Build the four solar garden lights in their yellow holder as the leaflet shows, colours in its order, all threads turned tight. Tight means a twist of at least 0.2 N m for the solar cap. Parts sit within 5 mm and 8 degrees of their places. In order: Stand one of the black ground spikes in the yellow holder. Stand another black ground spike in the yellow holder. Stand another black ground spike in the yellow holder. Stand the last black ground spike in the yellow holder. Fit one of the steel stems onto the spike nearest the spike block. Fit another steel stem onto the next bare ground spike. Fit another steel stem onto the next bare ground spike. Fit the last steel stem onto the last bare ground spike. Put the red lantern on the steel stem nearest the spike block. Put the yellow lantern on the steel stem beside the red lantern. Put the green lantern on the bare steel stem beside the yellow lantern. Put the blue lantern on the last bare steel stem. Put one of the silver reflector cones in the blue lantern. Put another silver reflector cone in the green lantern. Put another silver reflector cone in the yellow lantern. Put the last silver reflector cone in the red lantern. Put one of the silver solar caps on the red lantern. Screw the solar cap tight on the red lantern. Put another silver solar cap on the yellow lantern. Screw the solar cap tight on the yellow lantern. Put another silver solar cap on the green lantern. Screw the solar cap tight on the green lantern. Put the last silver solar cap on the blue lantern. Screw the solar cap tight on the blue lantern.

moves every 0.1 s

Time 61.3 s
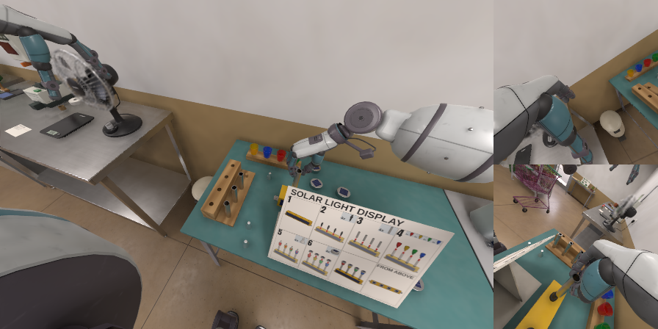C549 R551616349497600499401498517006t520543652i534577655m509563652e652548265 L387548372501600499465500406119t521514652i530370654m506370654e343577282

R507507500497500506500
R503505500t505511497i497487496
R500505500
R499507500
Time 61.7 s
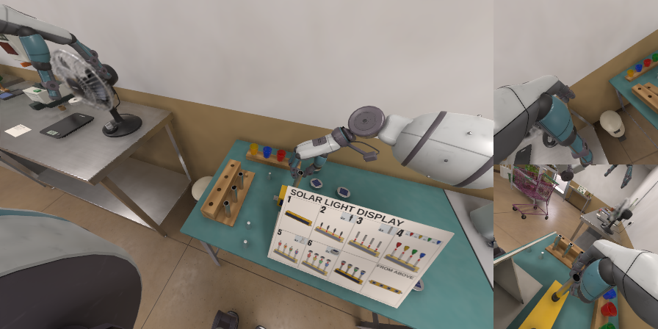C549 R553619349492600497402493517007t521543653i534577655m509563652e652552263 L386548372501600499465500406119t521514652i530370654m506370654e342577282

hold
R500502500
hold
hold
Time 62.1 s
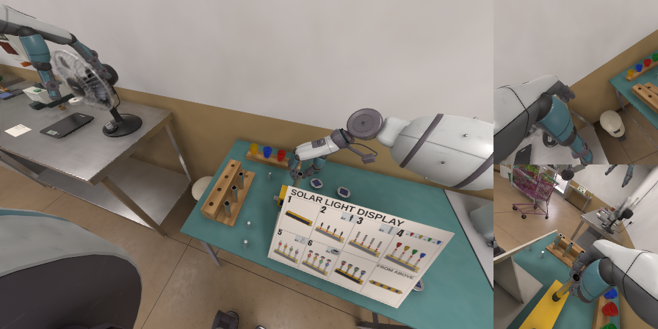C549 R553620349492600497402493517007t521543653i533577655m509563652e652553263 L386548372501600499465500406119t521514652i530370654m506370654e343577282

R500509500
R500516500t504509498i499490497
R500514500t501503499i500497499e499504501
R500506500t500499500i500501500
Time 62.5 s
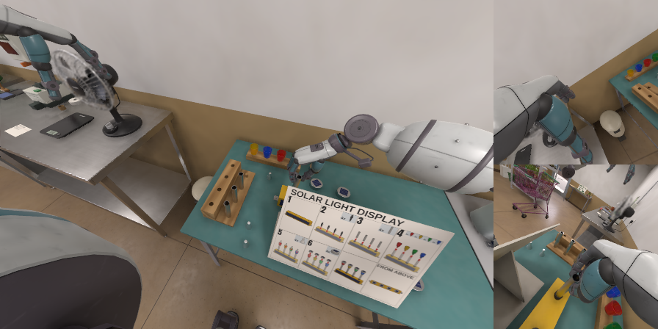C549 R553625349492600497402493517007t521542653i534577655m509563652e651555263 L386548372501600499465500406119t521514652i530370654m506370654e343577282

Rm500501500
Rt500499500i499501500m500502500
Rt500499500m500502500
Rt500497500i500503500m500504500
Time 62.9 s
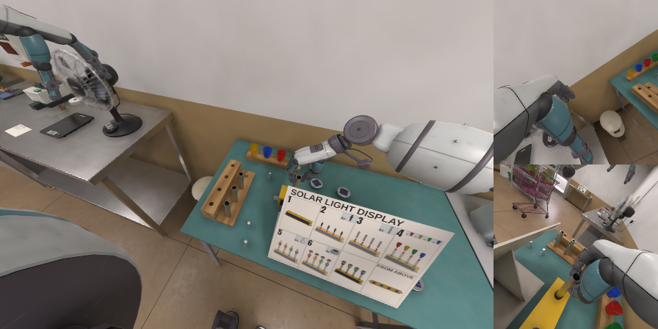C549 R553625349492600497402493517011t521541653i533580655m509564652e651555264 L386548372501600499465500406119t521514652i530370654m506370654e343577282

Rt500496500i500504500m500504501
hold
Rt500499500i500499499m500507501
R500498500i500497499m500509501
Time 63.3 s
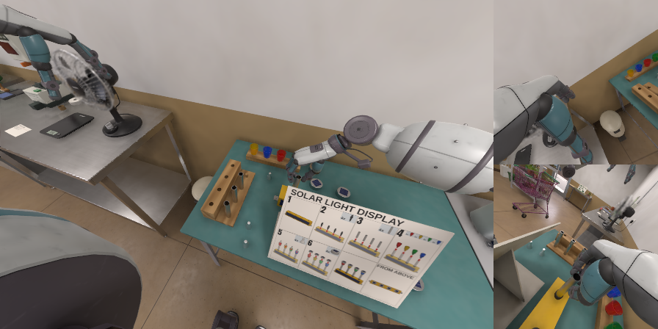C549 R553625349492600497402493517018t521537653i533583655m509569653e651555264 L386548372501600499465500406119t521514652i530370654m506370654e343577282

R500485500t501499500m500510501
R499472501
R491471503501500499500t500495500i500503500m500507501e498484506
R481479506t500494500i500505500m500507500e493486515
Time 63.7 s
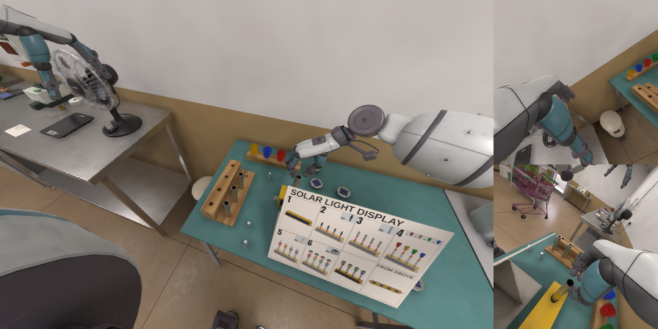C549 R551616349493600498402493517024t521536653i534581654m509580654e651551264 L386548372501600499465500406119t521514652i530370654m506370654e342577283

R467490510500500499500m500506500e485492526
R456502513500499498500e478498534
R452509515501499498500e474500537
R452513514501500498500e472502536
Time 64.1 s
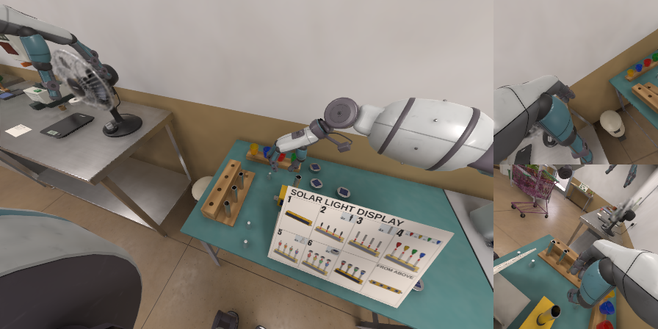C549 R535615354495600498401496516034t521531653i534585655m509585654e643549278 L387548372501600499465499406119t521514652i530370654m506370654e343577282

R453516513e471504534
R454518513502500499500e469505533
R455521513502500498500e468507532
R455521513e467508530
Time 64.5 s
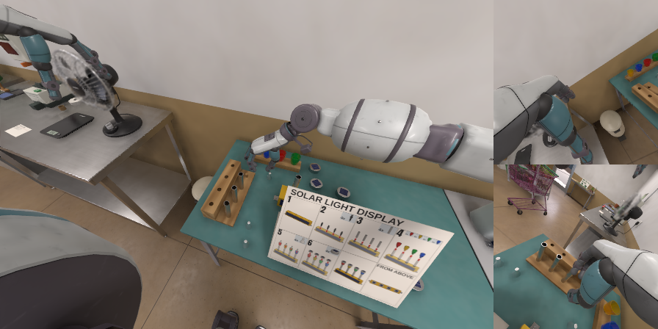C549 R515623360498600498401498516034t521531653i534585655m509586654e629551293 L386548372500600499465499406119t521514652i530370654m506370654e342577283

R459521512502500499500e468508526
R464520511502500499500e470508522
R472519508e476508517
R480516505501500499500
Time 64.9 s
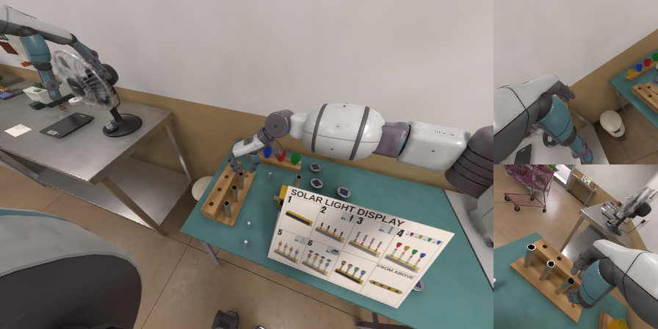C549 R499632365500600499401500516034t521531653i534585655m509586654e616554302 L387548372501600499465499406119t521514652i530370654m506370654e343577282

R490509503
R497503501
hold
hold
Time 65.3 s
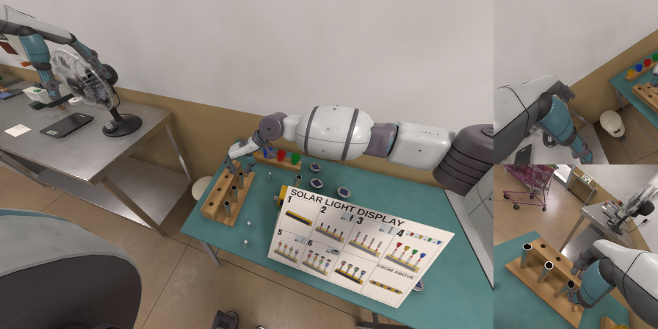C549 R496634366501600500401501516034t521531653i534585655m509586654e614555304 L386548372501600499465500406119t521514652i530370654m506370654e343577282

R500508501t500501500i500499500m500499500
R500516502m501500500
R500520501t500504500i500498500m500499500
R501517502t500500501i500499500
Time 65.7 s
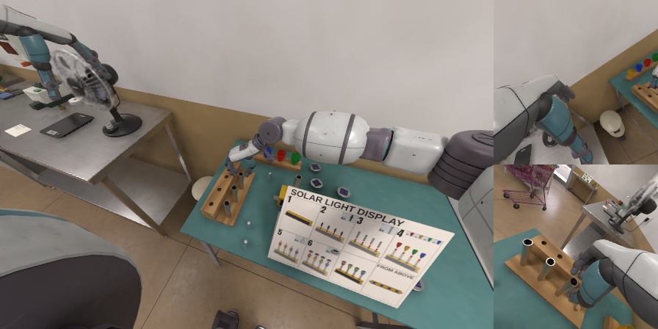C549 R497639366501600500401501516032t521532653i534584655m509585654e613558304 L386548371501600499465500406119t521514652i530370654m506370654e343577282

R501511501t500500501
Rt500505499i500497499m500497499
Rt500501500i500499500m500499500
Rt500502500i500497501m500496501
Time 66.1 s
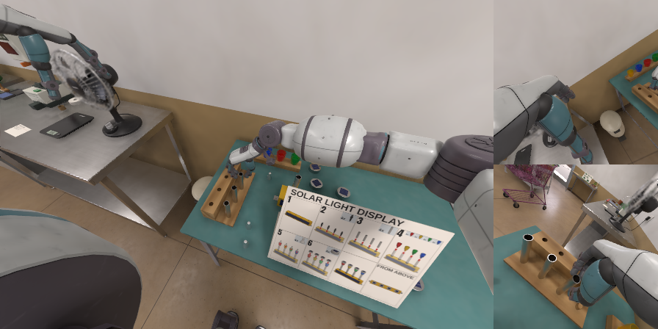C549 R497642366501600500401500516027t521535653i534582654m509583654e612560304 L386548372501600499465500406119t521514652i530370654m506370654e343577282

Rt500503501i500497501m500497501
Rt500504500i500495500m500496500
Rt500505500i500493500m500495500
Rt500506500i500494500m500495500
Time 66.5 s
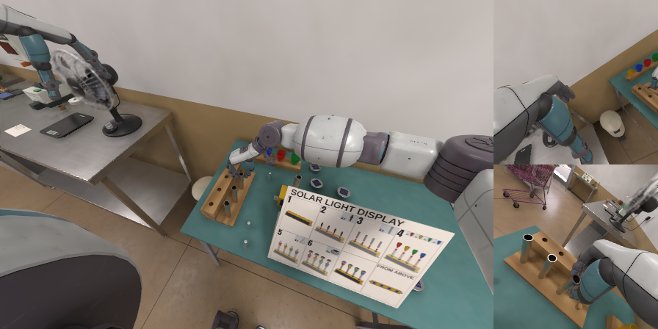C549 R497642366501600500401500516020t521538654i534577655m509579654e612560304 L386548372501600499465500406119t521514652i530370654m506370654e343577282

Ri500497500m500495500
Rt500500499i500500499m500495500
Rm500495500
Rm500495500
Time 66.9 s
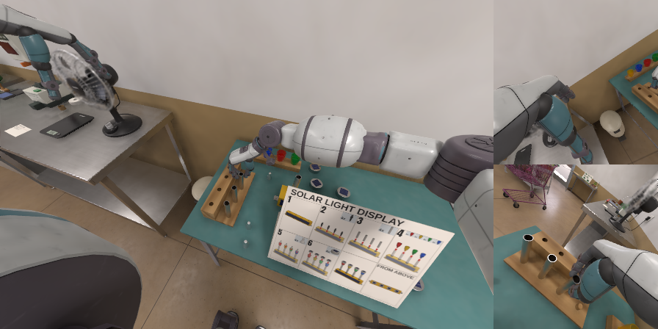C549 R497642366501600500401500516016t521539653i534577655m509572655e612560304 L386548372501600499465500406119t521514652i530370654m506370654e343577282

Rm500495500
Rm500495500
Rm500499500
Rt501506499i499497499m500499498
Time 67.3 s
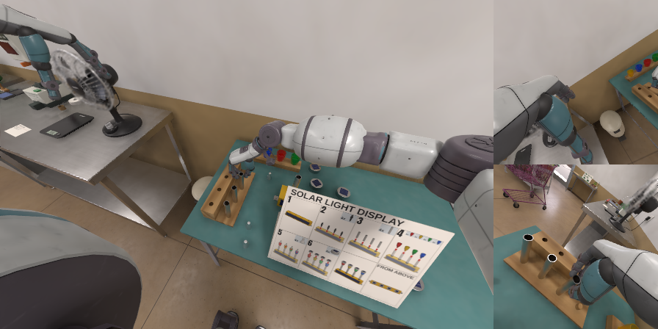C549 R497642366501600500401500516013t521538653i534577655m509567655e612560304 L386548372501600499465500406119t521514652i530370654m506370654e343577282

Rt501511497i499494498m500497497
R500497500t501512497
R500483500i499493498m500497499e502488500
R500468500e504479501
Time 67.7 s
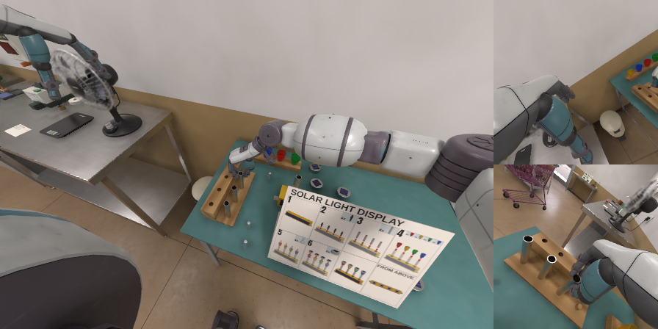C549 R497640366500600500401500516009t521542652i534577654m509565653e613559304 L386548372501600499465500406119t521514652i530370654m506370654e343577282

R500460501i499492498e505476500
R502462499t502506498i499493498m500499500e506479499
R511458497500500501500e514478493
R523459493e523480486
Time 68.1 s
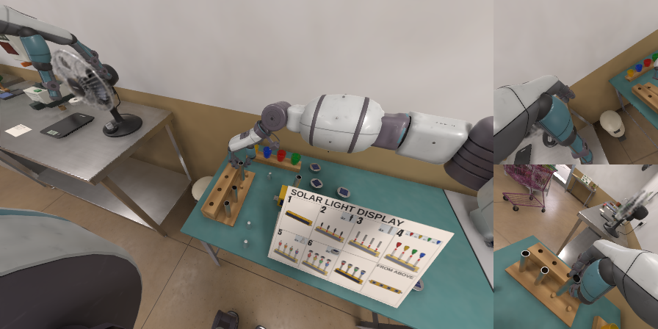C549 R499622366500600501401500516009t521541652i534576655m509565653e617549303 L387548372501600499465500406119t521514652i530370654m506370654e343577282

R533462489499500501500t501508498i498493498e530483479
R539465487t501510498i498492498m500498499e532486475
R543469487499500502500t502511497e533488471
R545472486t502512497i499491497m499497499e533490469
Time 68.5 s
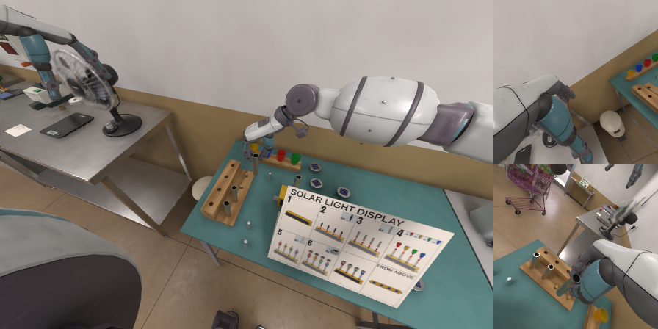C549 R514607361498600501401498516008t521542652i534577655m509565653e630542292 L386548372501600499465500406119t521514652i530370654m506370654e343577282

R546474486498500501500i499490497e532492467
R546477485498500501500e530494466
R548479485e529495464
R549483484498500501500e527497463
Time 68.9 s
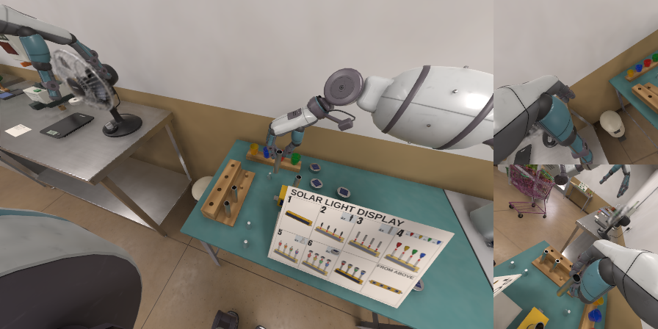C549 R534597354496600500401496516006t520543652i535577655m508562652e644539277 L386548372501600499465500406119t521514652i530370654m506370654e343577282

R550486484t503511497i497489497e526499462
R551490484499500501500e524500461
R552497484499500501500e522503461
R551503484498500501500e520505461
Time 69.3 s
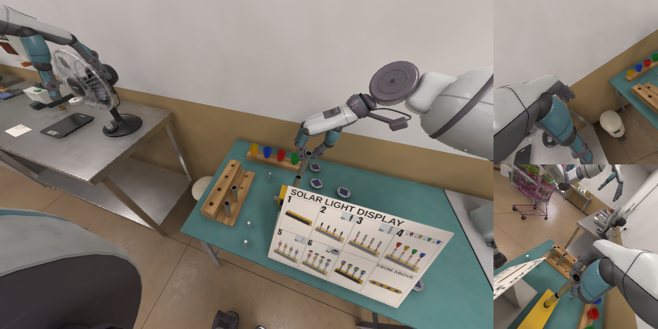C549 R555592347494600499402494516006t520543652i534577655m508562652e655539260 L386548372501600499465500406119t521514652i530370654m506370654e343577282

R548516485498500501500i498488496m501501501e516510465
R543528487e513514469
R532536490499500501500e508516478
R520540494e504517487
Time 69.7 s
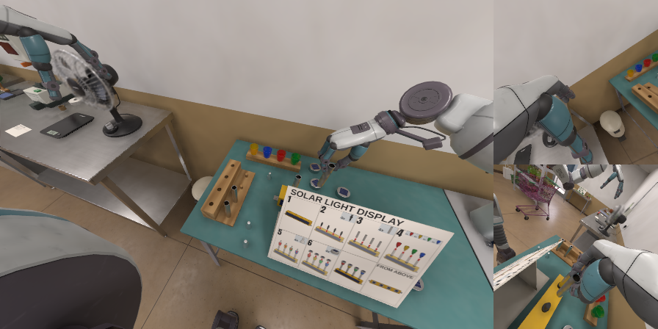C548 R573602341492600498402493517007t520543652i534577655m509563653e660545247 L386548372501600499465500406119t521514652i530370654m506370654e343577283

R510536498499500500500t503509498e501514495
R504530499t502507499i499490497m500502501e499512499
R501519500500500500500t503508498e499508500
R500511500e500504500
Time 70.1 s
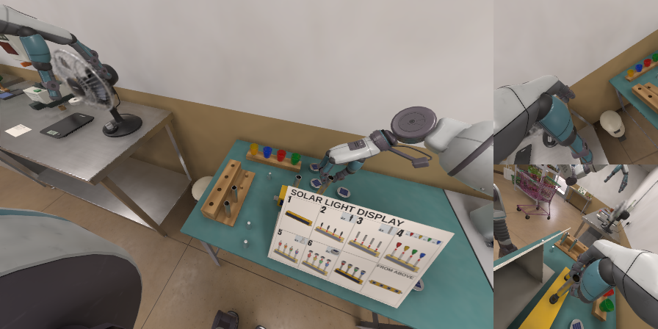C549 R576615341491600497402492517007t520542653i535577655m509563653e660550245 L387548372501600499465500406119t521514652i530370654m506370654e343577282

R500506499t503509498i498490497
hold
hold
hold
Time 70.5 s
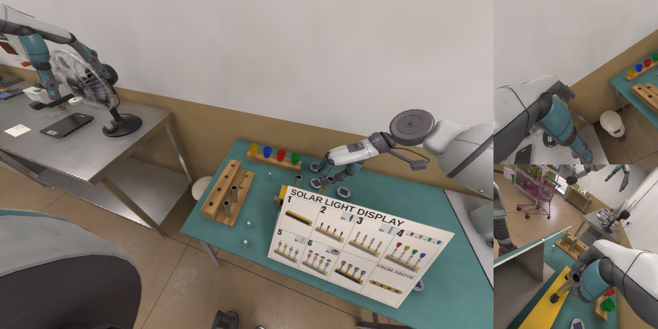C549 R576616340492600497402492517007t521542653i535577655m509564653e660550245 L386548371501600499465500406119t521514652i530370654m506370654e343577282

hold
hold
R499501500500500497500
R499503499500500495500
R499503499t503510497i498489497
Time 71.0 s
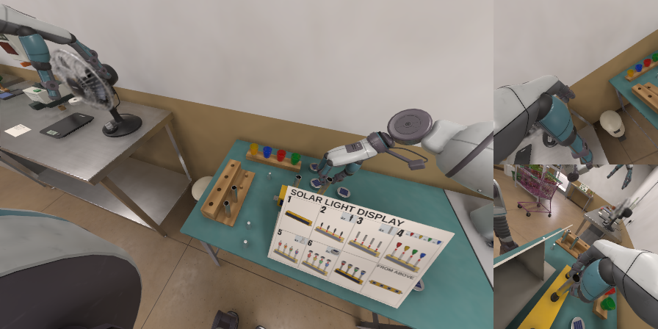C549 R576617340495600497401496517007t521542653i535577655m509564653e660550246 L386548371501600499465500406119t521514652i530370654m506370654e342577282

R499504500
R500506500
R501507500i497488496m500499500
R501505500
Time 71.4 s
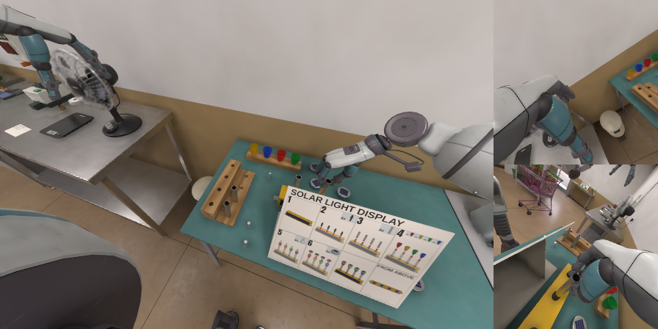C549 R576619340496600497401497517007t521543653i535577655m509564653e660551246 L386548371501600499465500406119t521514652i530370654m506370654e343577282

R500501500500500499500
hold
hold
R500509500
